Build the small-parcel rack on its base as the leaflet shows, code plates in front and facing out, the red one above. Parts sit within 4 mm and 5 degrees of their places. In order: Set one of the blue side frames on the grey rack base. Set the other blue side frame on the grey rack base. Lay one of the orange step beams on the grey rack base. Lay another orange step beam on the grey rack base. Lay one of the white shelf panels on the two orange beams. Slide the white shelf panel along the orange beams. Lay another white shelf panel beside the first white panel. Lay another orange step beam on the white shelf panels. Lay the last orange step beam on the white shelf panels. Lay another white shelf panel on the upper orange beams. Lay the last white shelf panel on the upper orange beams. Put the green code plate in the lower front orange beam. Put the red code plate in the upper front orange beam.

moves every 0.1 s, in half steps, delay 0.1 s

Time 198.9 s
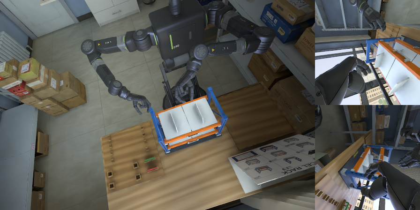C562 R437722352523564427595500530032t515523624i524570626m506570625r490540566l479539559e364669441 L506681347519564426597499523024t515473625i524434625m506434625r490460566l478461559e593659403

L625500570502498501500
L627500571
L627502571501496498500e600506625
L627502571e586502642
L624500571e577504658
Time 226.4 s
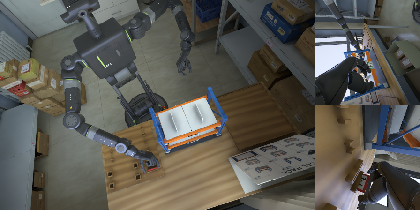C562 R443754274524557422596500530049t515503625i515590625m506544574r490540566l478539560e343693332 L507723416539564434586500552024t515473625i524434625m506434625r490460566l478461559e489667529

Ri500495500
Rt500503500i500495500
Rt500503500i500495500
Rt500503500i500495500
Rt500503500i500499500
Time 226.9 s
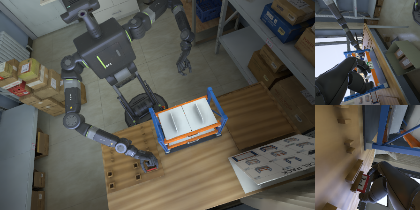C562 R443754274524557422596500530039t515508625i515582625m506544574r490540566l478539560e343693332 L507723416539564434586500552024t515473625i524434625m506434625r490460566l478461559e489667529

Rt500501500i500497500m500500499
R497496500m500500498r500500498l501500498
R497492500t500502500m500500497
R496484499r500500497l501500498
R497472500m500500498
R498458506i501497500l500500499
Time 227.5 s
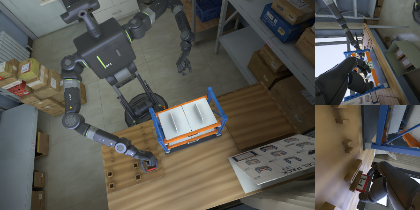C562 R442753274524557422596500530039t515509625i515581625m506544571r490540564l479539558e343692332 L507723416539565434586500552024t515473625i524434625m506434625r490460566l478461559e489667529

R494448516r500501499
R491446537
R490450560e461480495
R486456586e455492500
R483460605
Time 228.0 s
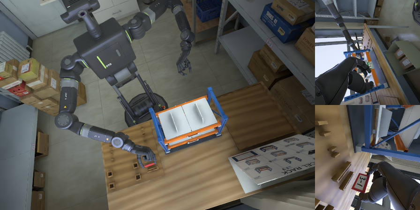C562 R441741281524557422596500530039t515508625i515581626m506544570r490541562l479540557e336686330 L507723416539565434586500552024t515473625i524434625m506434625r490460566l478461559e489667529

R479466615
R479468618
R481468619
R482468620
R482470617e499508502
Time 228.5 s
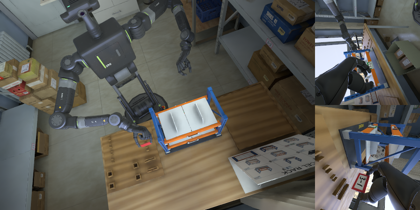C562 R437732310524557422596500530039t515508625i515581626m506544570r490541562l479540557e326689332 L507723416539564434586500552024t515473625i524434625m506434625r490460566l478461559e489667529

R482470617e508508499
R483470616e524512500
R485470617e535520499
R496472611e561520500
R516478597e584520502
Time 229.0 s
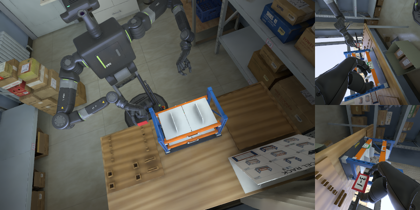C562 R433724340524557422595500530039t515508625i515581626m506544570r490541562l479540557e330692333 L507723416539564434586500552024t515473625i524434625m506434625r490460566l478461559e489667529

R546482581e608518507
R575490563e620514515
R595492549
R607490536
R611478528
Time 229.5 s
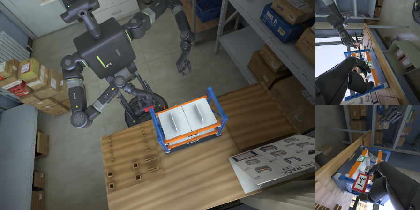C562 R447720360524557422596500529039t515508625i515581626m506544570r490541562l479540557e356696335 L507723416539564434586500552024t515473625i524434625m506434625r490460566l478461559e489667529

R608464520501498498500
R603450513
R598436506e583452530
R592432498e574442528
R584436492e559422520
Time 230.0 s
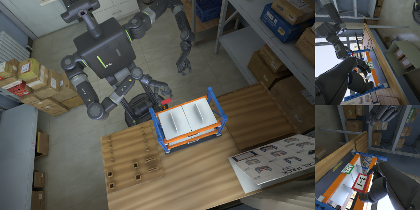C562 R474711365524558422596501529039t515508625i515581626m506544570r490541562l479540557e381691344 L507723416539564434586500552024t515473625i524434625m506434625r490460566l478461559e490667529

R568450483e540416512
R549466474e527430508
R529482473t501502500
R514492475
R503498484
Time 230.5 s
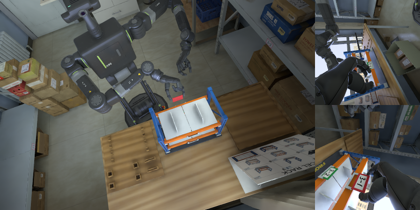C562 R490700361524558422596500530039t515508625i515581626m506544570r490541562l479540557e391674347 L507723416539564434586500552024t515473625i524434625m506434625r490460566l478461559e490667529

hold
hold
hold
R501502493
R505506486
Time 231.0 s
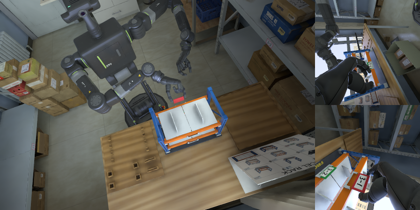C562 R491700359525558422595500530039t516508625i515581626m506544570r490541562l479540557e390675346 L507723416539564434586500552024t515473625i524434625m506434625r490460566l478461559e489667529

R506508481499500502500
R506508484
R504508490
R501508496
R498508499
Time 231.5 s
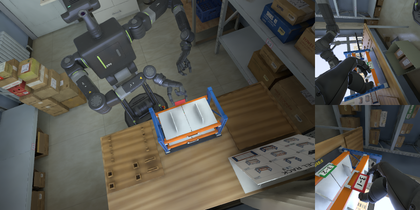C562 R493702356524557422595501530039t516508625i515581626m506544570r490541562l479540557e390676347 L507723416539564434586500552024t515473625i524434625m506434625r490460566l478461559e489667529

R498510499
R497506497500502500500
hold
hold
hold
